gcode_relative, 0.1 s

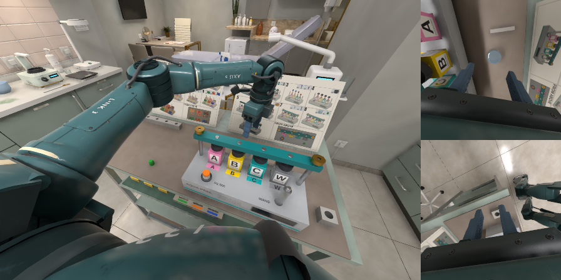R 350 -353 225, 0 0 -100, -98 18 0, 31. L 543 34 148, 0 2 -100, 94 -35 0, 64. Base. Camera 107 30 476, 68 26 -68, 36 -93 0

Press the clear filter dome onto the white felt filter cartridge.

T2 G91 G1 X3.2 Y-1.1 Z-22.4 A-0.5 B0.5 C1.2 S64.0
